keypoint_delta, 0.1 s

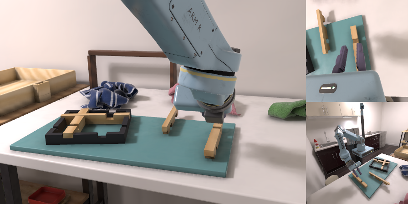R 130 213 625, 25 62 75, 95 0 -31, 24. Camera 294, -1 29 96, 100 3 0

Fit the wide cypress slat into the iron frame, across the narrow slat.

R504501498496499500497499502
